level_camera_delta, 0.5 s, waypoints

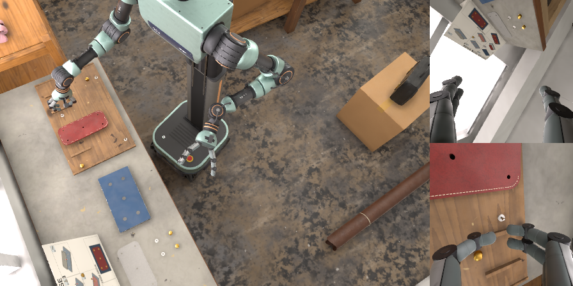R -640 1620 801, -28 94 -19, -85 -34 -40, 15, tips 0 -17 129, 12 16 130, -12 16 130. L 24 1368 435, -30 23 -92, 88 45 -17, 126, tips 0 75 145, 12 -74 147, -12 -74 147. Base. Camera 2539, 6 93 36, 100 -7 0

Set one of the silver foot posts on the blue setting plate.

R493506498501498501501t500500500i500500500m500500500 L500500500
